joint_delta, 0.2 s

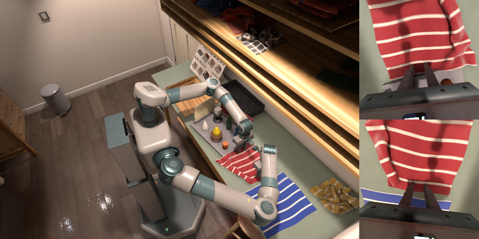R joints 72 44 -84 102 76 -86 -41, 597 -253 13, 0 0 -100, 99 13 0, 32. L joints 84 8 -102 90 84 -77 1, 572 -51 13, 0 0 -100, -99 -13 0, 33. Torso joints 647. Base. Camera 55 -753 1318, 13 65 -75, 94 -31 -11

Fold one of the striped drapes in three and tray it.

R494497498492497506495500 L495498498493498503495498 B500500500
